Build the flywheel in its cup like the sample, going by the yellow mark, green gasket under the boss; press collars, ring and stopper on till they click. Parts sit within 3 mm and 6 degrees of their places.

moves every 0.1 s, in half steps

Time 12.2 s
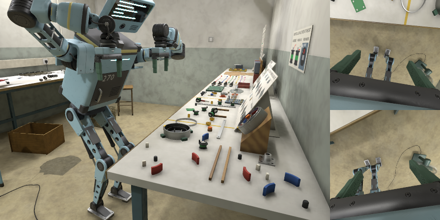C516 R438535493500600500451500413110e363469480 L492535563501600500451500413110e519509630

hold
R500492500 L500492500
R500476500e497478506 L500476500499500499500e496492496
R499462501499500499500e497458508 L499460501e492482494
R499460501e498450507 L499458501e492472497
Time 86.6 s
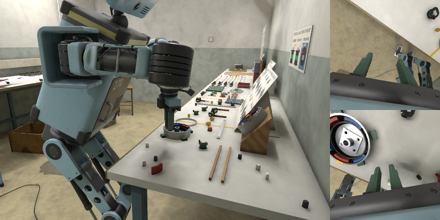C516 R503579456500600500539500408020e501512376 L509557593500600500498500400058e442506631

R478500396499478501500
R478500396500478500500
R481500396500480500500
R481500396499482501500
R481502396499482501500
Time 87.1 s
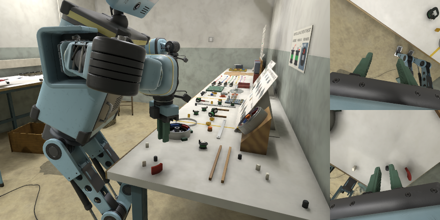C516 R498579427500600500556500417020e474510351 L509557593500600500498500400058e442506631

R481510399500484500500
R482520411500486500500
R486526440
R494528470497496500500e475502493
R501518489
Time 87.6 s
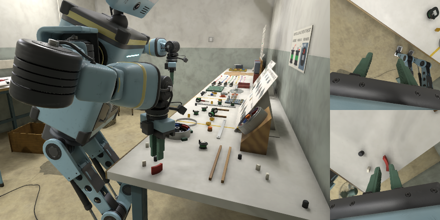C516 R494583405500600500565501424020e451512342 L509557593500600500498500400058e442506631

hold
hold
hold
R500514500501498499500
R500528497
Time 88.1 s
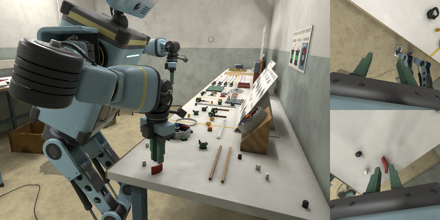C516 R494587404500600500566500425020e451512342 L509557593500600500498500400058e442506631

R499530496
R500524497
R500514500
R500506500
hold
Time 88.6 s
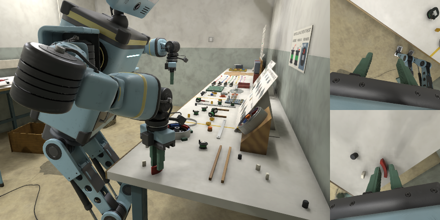C516 R494591403500600500566500425020e451514342 L509557593500600500498500400058e442506631

hold
R500500500500500500480
hold
hold
hold
R500496500
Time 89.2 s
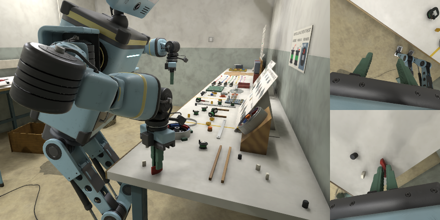C516 R494591403500600500566500425008e451514342 L509557593500600500498500400058e442506631

R500486500
R500474500
R500462500
R503452503
R506444519500506500500
